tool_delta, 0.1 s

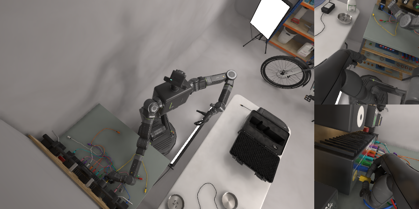R -196 1686 185, -57 80 -20, -73 -38 57, 1, tips 18 35 106, 18 58 108, 7 45 62, -10 43 56, -22 42 51. L 542 1462 697, -68 66 31, 18 -27 95, 96, tips 15 12 123, 21 -106 124, 4 -106 125, -13 -107 122, -28 -104 102. Base. Camera 1720, 11 87 48, 99 -13 0

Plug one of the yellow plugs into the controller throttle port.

R503500502500500500499t500513493i504484488m500500500r500500500l500500500 L500500500500500500500 B500500500
